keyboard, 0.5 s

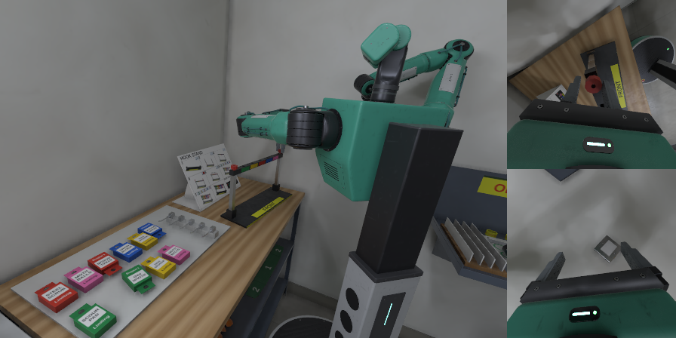R 614 57 1165, 69 58 44, -67 74 9, 110. L 192 331 1414, 1 100 0, 45 0 -89, 41. Base. Camera 608, 3 31 95, 100 -9 0

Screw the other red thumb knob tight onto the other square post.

L> r1 q2 x15
